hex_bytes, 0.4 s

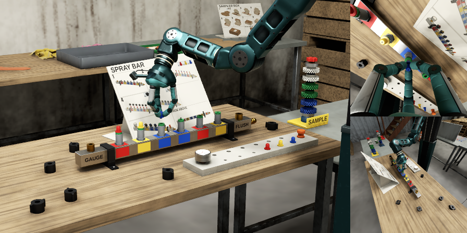R -45 506 1767, 0 100 0, 64 0 77, 8, tips 0 -13 152, 11 6 152, -10 6 152. Base. Camera 647, 0 28 96, 100 0 0

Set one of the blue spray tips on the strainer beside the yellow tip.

7F88068DB800800800FFF800800800800800800800800800800800800
